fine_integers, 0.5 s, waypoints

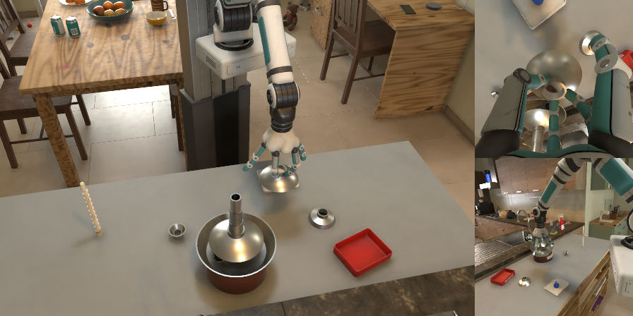R 586 -159 218, 6 -2 -100, 96 -26 6, 36, tips 0 -25 146, 89 -29 145, 16 21 146, -15 21 146, -95 -31 143. Base. Camera 1313 -745 1096, -64 38 -67, 52 85 0
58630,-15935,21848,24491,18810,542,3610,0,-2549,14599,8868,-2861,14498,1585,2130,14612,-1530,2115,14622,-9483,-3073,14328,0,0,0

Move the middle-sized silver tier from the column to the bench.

58410,-15477,14034,24413,18920,530,2114,0,-1078,13917,8942,-2853,14507,700,1019,14015,-626,1118,14024,-9961,-3221,13975,4,2,0
